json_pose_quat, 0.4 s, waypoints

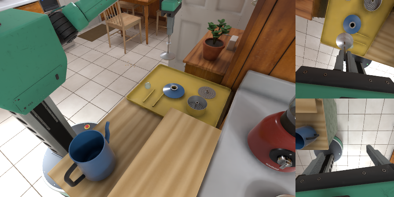R 449 -411 1205, 0 0 -100, 0 -100 0, 110. L 556 370 1169, 1 1 -100, 0 -100 -1, 7. Base. Camera 731 -257 1459, -28 61 -74, 92 40 -2
{"right": {"position": [0.449, -0.411, 1.205], "rotation": [0.000, -1.000, 0.000, 0.001], "gripper": 0.110}, "left": {"position": [0.556, 0.370, 1.169], "rotation": [0.003, -1.000, 0.000, -0.003], "gripper": 0.007}, "base": [0.000, 0.000, 0.000]}

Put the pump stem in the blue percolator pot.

{"left": {"position": [0.531, 0.225, 1.165], "rotation": [-0.002, -1.000, 0.000, -0.003], "gripper": 0.000}}
